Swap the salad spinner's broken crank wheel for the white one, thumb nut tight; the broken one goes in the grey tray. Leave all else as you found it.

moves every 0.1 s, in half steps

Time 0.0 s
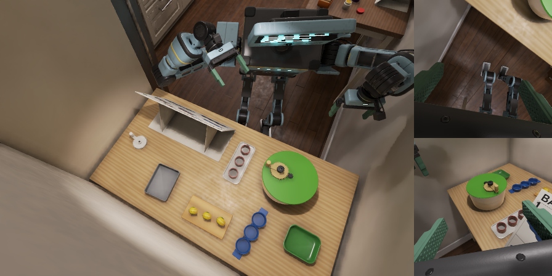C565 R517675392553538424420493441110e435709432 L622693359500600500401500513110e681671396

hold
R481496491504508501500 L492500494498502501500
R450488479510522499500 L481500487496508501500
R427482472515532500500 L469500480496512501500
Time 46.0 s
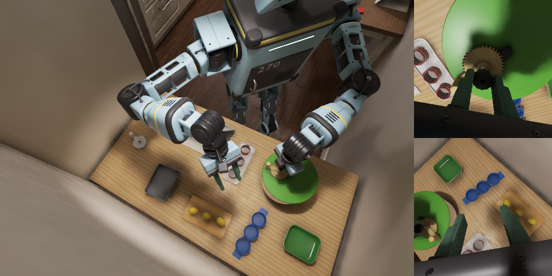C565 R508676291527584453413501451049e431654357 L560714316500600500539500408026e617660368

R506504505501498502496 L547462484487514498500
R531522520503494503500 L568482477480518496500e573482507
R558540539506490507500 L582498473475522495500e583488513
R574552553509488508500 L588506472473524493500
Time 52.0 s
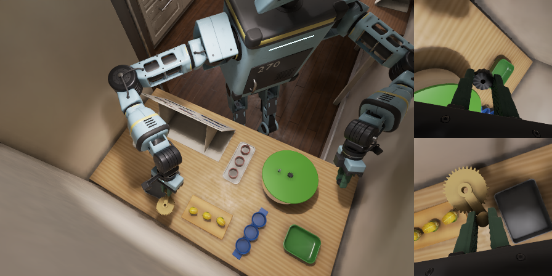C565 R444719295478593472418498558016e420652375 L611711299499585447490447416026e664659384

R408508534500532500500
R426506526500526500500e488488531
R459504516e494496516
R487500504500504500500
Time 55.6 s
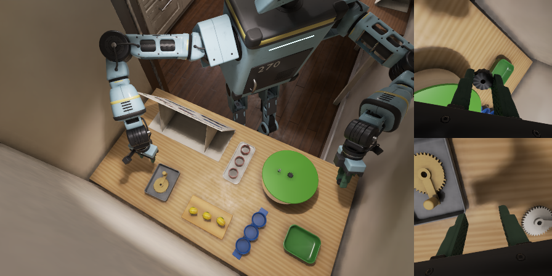C565 R417738336487599494408490537046e416635398 L611711299499585447490447416026e664659384

R450494542522468496500
R450494542521468494500
R450492542521468494500
R452492542522468496500e498502509
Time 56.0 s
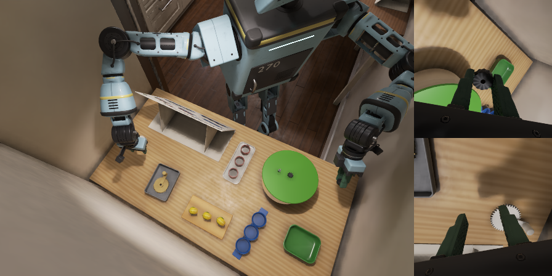C565 R405737346491599509401490510046e416633401 L611711299499585447490447416026e664659384

R450492542522470496500
R449492540522470496500
R449492540522468496500
R450492542522468496500
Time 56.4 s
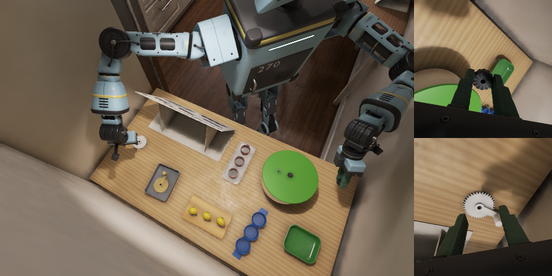C565 R394735355491597523401495486046e416633401 L611711299499585447490447416026e664659384

R448490543522470496500
R451492540520472496500
R470496524514482498500
R490498507
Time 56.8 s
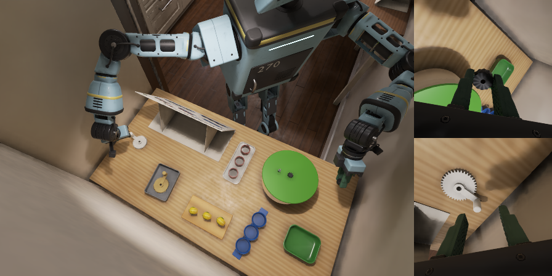C565 R386733362490594532405500470046e416634400 L610711299499585447490447416026e664659384

hold
R500500500500500500500
R500500500
hold
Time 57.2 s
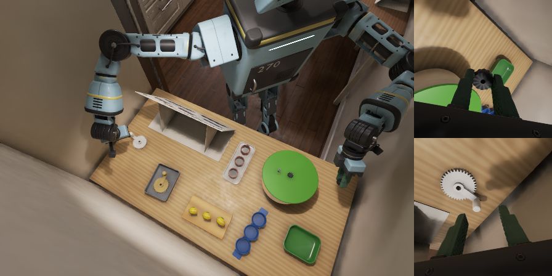C565 R386733362489594533405500470046e416634400 L611711299499585447490447416026e664659384

R501504504500500500494
R502518520
R502536541
R501548554498500501500e498504515
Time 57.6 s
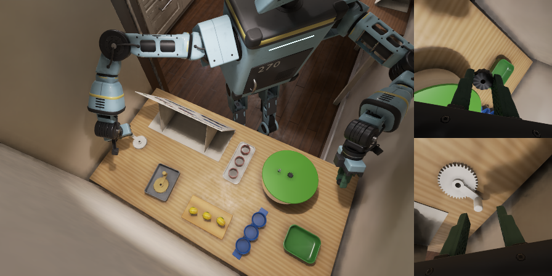C565 R387738368489594533405500470040e416634400 L611711299499585447490447416026e664659384

R503552553
R503548537
R501544518
R500542506
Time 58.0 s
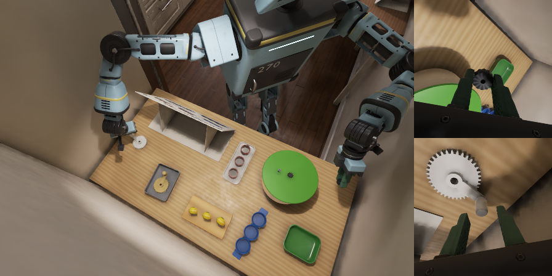C565 R387749375489594532405500470040e415636400 L611711299499585447490447416026e664659384

R500538500
R499522498
R500508500
hold
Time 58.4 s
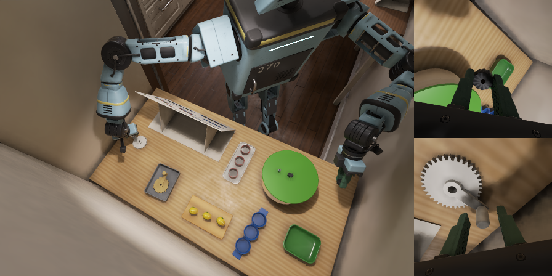C565 R387753375489594532405500470040e415639397 L611711299499585447490447416026e664659384

hold
R500500500500500500460
hold
hold
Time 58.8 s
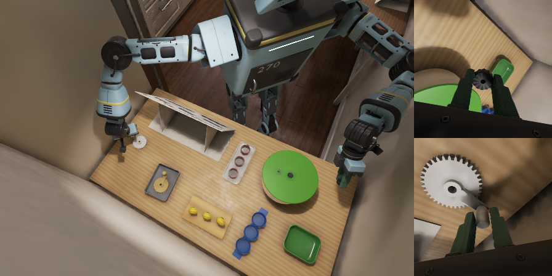C565 R387753375489594532405500470022e415639397 L611711299499585447490447416026e664659384

hold
hold
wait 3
R500464500
R502428499
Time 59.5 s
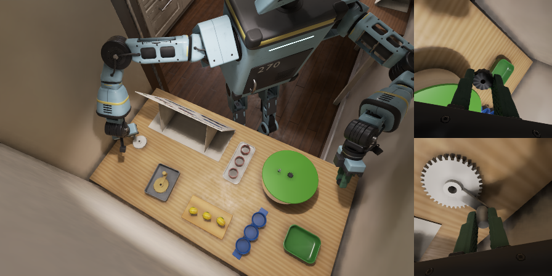C565 R387750375489594532405500469016e415637398 L610712298499585447490447416026e664659384

R506404500e505448553
R517402495e509450552
R544420479
R573448466502498499500
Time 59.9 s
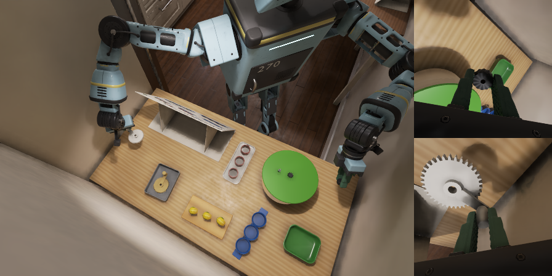C565 R391731373489594532405499470016e417627408 L610711299499585447490447416026e664659384

R591472454
R596484452499498498500
R598490452499498498500
R598490452e496520472
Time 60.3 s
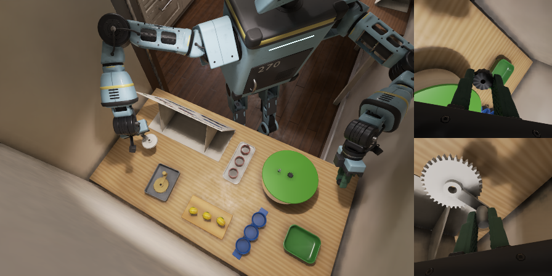C565 R411726362489594532405499468016e418625405 L611711299499585447490447416026e664659384

R598490452500498500500e494528466
R598490452e495532462
R598490452500498500500
R598490452
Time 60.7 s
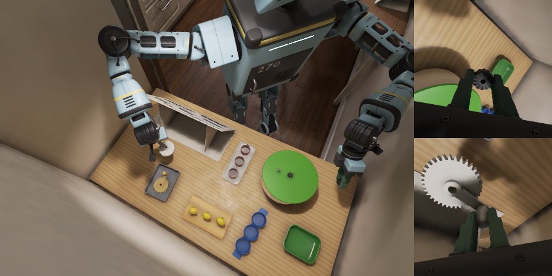C565 R430724353488594532406499467016e417632396 L611711299499585447490447416026e664659384

R598488452499496498500
R598490452
R598490452500498500500
R598490450500498500500
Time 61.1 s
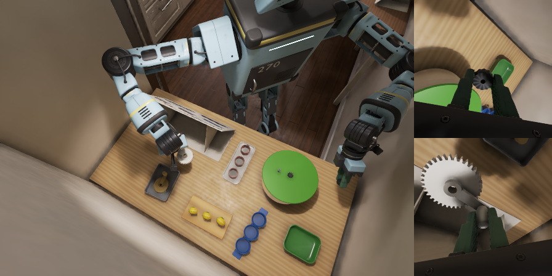C565 R454722341488594531406500465016e418644383 L610711299499585447490447416026e664659384

R596490450
R598488450500498500500
R598488452500496500500
R598490452
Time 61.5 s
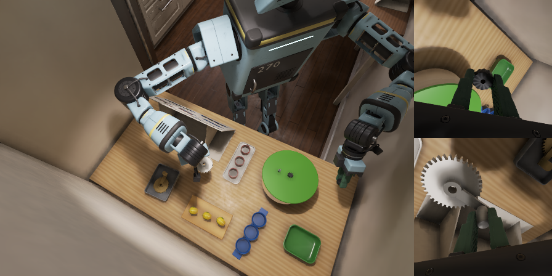C565 R475720331487594531407500463016e426661366 L610711299499585447490447416026e664659384

R598490452500498500500e570556419
R598490452500498500500e574532419
R598490452e577508423
R598490452500498500500e581492428
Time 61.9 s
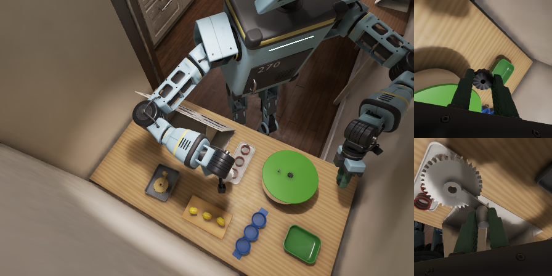C565 R496718320487594532407500462016e441670348 L611712299499585447490447416026e664659384

R598488452e582478432
R596488452499498498500e584468437
R596490452500496500500e589464442
R598486450498496499500e595458449
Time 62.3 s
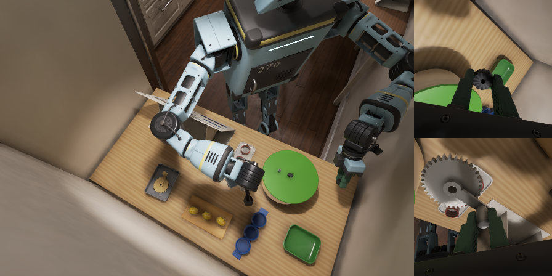C565 R517715310486594532408500460016e460663334 L610711299499585447490447416026e664659384

R598490452e600468458
R598490452e604470465
R596490452498498501500e609476474
R587490457
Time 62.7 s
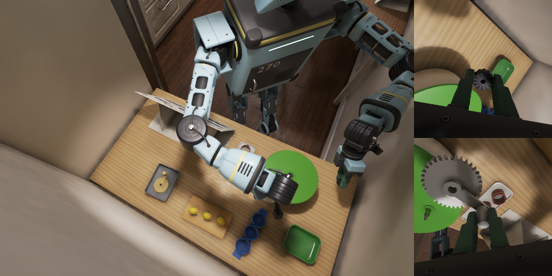C565 R535714300486594531409500459016e483657326 L611712299499585447490447416026e664659384

R553492476499498498500
R519498492
hold
hold
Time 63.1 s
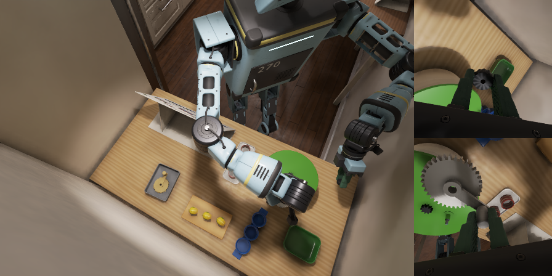C565 R545713296486594530409500458016e491656325 L610711299499585447490447416026e664659384

hold
hold
R502504527
R505506553
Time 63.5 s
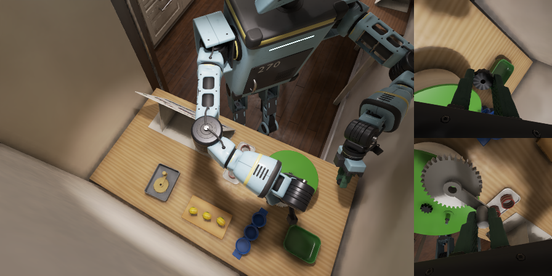C565 R545713298486594530409500458016e490657325 L611712298499585447490447416026e664659384

R507506565
R507504567500500500500
R507504565
R509504564
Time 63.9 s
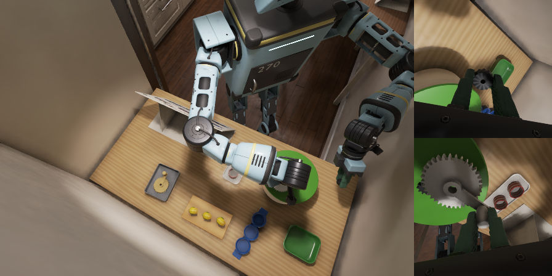C565 R547714310486594530409500458016e484658326 L610711299499585447490447416026e664659384

R508506562
R507508558
R504514541
R502518520
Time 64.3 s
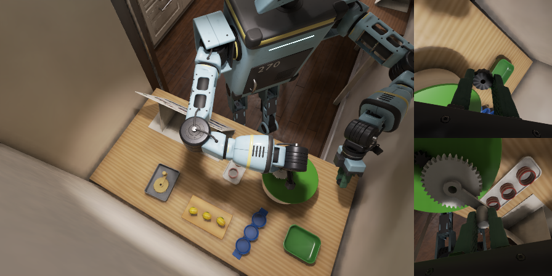C565 R548715323486594530409500458016e482660327 L611711299499585447490447416026e664659384

R502522506
R500522500
R500516500
hold
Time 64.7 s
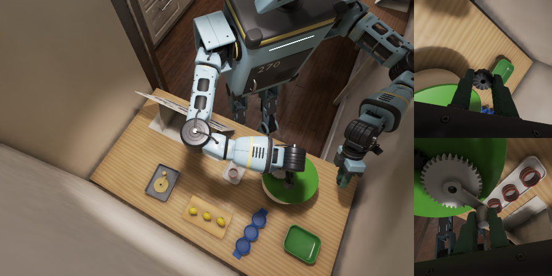C565 R549720324486594530409500458016e482662327 L611712299499585447490447416026e664659384

hold
hold
R504496499505500509500
R508494498509502516500
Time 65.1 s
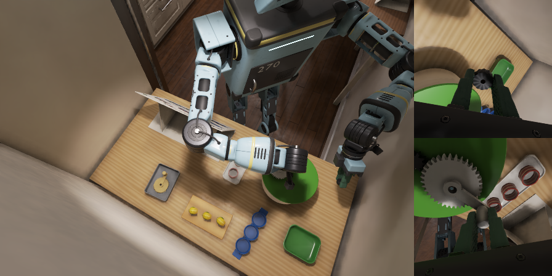C565 R549720324484594531409498458016e483662327 L610711299499585447490447416026e664659384

R508498498
R502506499503500503500
hold
R496502501500500500500
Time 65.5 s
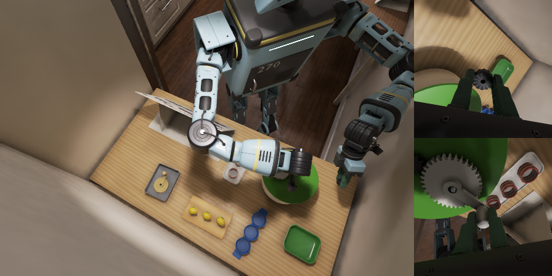C565 R550720324479591535409495459016e487662326 L611711299499585447490447416026e664659384

R496500501
R497500503
R497502503497500497500
R497504503495500491500
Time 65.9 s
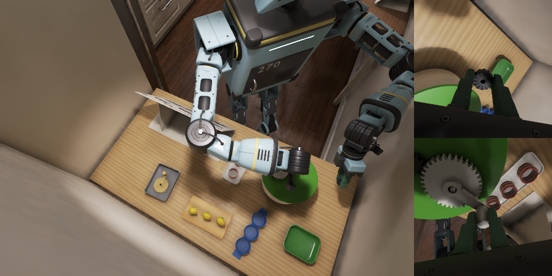C565 R549720324481592533409496459016e486662326 L611711299499585447490447416026e664659384

R496506501495500489500
R498506501495500491500
R500504500496498495500
R502504499
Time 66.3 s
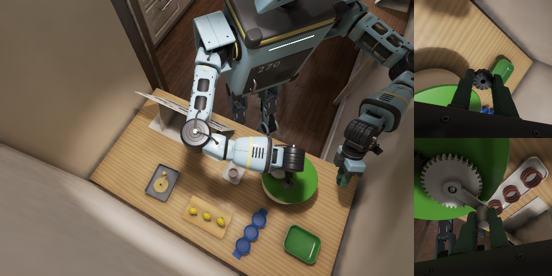C565 R549722325486594530409500458016e482663327 L611711299499585447490447416026e664659384

R502504499500500500500
hold
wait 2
R500500500500502500500
R500500500501504502500
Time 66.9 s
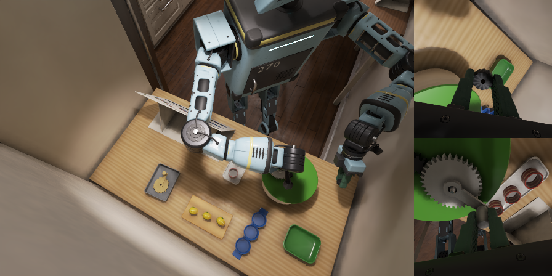C565 R549722325486594530409500459016e482663327 L611711299499585447490447416026e664659384

R500504500
R502506499
R500508500
R500508500
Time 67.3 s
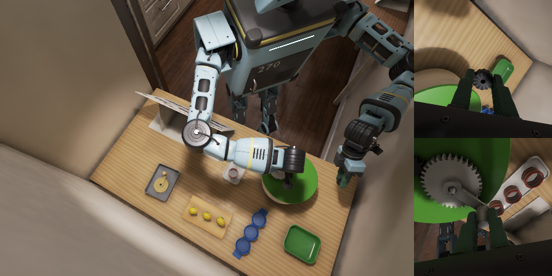C565 R549723324486594531408499460016e482664327 L611711299499585447490447416026e664659384

R500508500
R500506500
R500506500
hold
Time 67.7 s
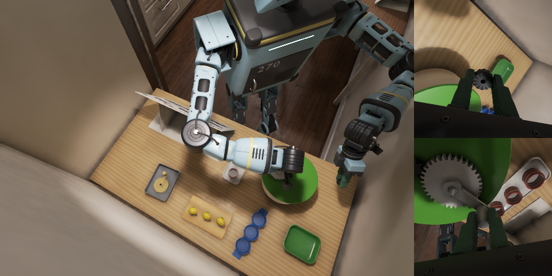C565 R549724324486594530408499460016e482664327 L610711299499585447490447416026e664659384

R500506500
hold
R500506500501500502520
hold
hold
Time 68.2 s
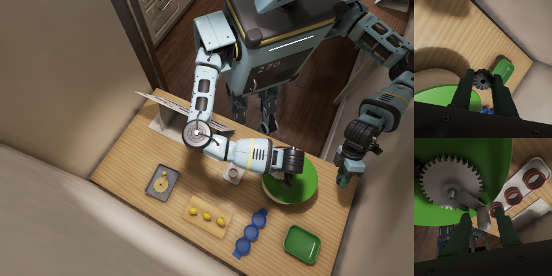C565 R549725324486594531408499460036e482664327 L611712299499585447490447416026e664659384

R500500500500500500500
R500494500
R498468501
R494440495498500499514
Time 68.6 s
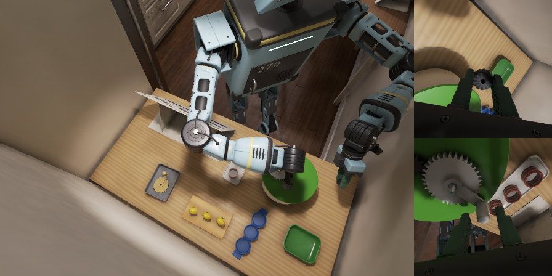C565 R549720324486594530408499460036e482663327 L611711299499585447490447416026e664659384

R477442478486498494500e463460503
R454462457476498488500 L494500502502500501500
R442482446471498486500 L464500513511494503500
R439494441468498484500 L432496523520486503500
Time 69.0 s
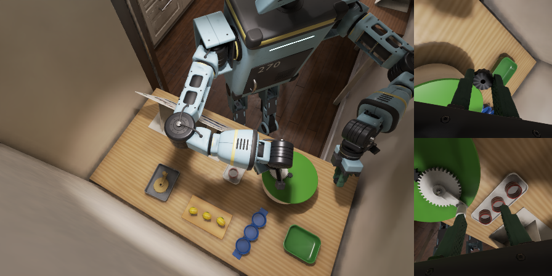C565 R541713317493599515409499459050e470657329 L608711300498587450492450414026e662659382

R439502441468496483500 L411496529528482502500
R439502441468496483500 L403496533530482503500e418486458
R440500441468498484500 L400496534531482505500e413488461
R441498442466498485500 L402494536531480505500e411492466
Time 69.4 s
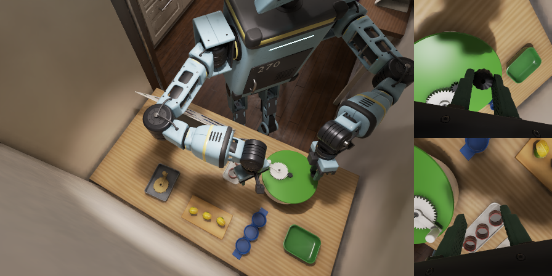C565 R526713302506599488410500457050e453656337 L585710307501596472508472404026e645656374

R439500443466498485500 L402496536533480505500e405500470
R439498441468498483500 L402494534531482505500e403500477
R439498441468496483500 L405498533529482506500e405502483
R441496442466496485500 L415504530526484505500
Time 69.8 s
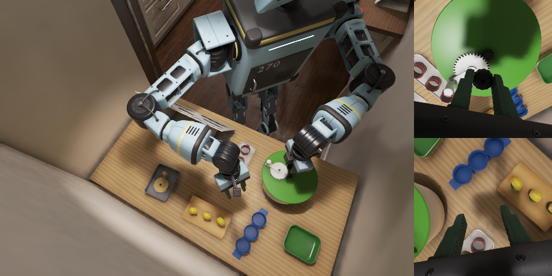C565 R513713290518592465411500455050e439657349 L565710315500600495522495403026e625656369

R444498446468498484500 L446524520518490503500
R450494450471498486500 L477538507
R468496470483498491500 L498530501500498500500
hold
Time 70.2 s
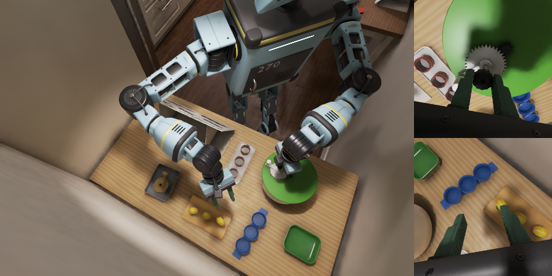C565 R504712282526583451412500453050e431657358 L560715317500600500525500403026e617660368

hold
hold
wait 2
L501510496
L500520494
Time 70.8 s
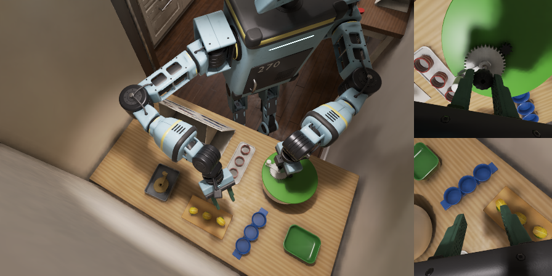C565 R504712282526583451411500454050e431657358 L560716316500600500525500403026e617660368

L501522496
L499518498
L500514500
L500512500
